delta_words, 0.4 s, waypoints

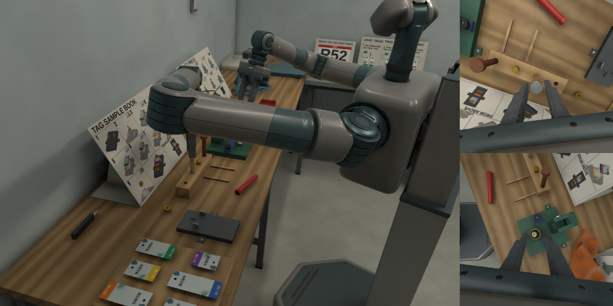R 70 554 1309, -24 94 -23, -69 0 72, 40. L -116 614 1050, 0 100 0, 24 0 -97, 36. Base. Camera 751, 1 51 86, 100 -3 0

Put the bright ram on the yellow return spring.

R right 42 up 21 away 99 tipaway 2 ccw 5 tipright 1 L up 20 away 1 tipaway 0 close 36 B500500500
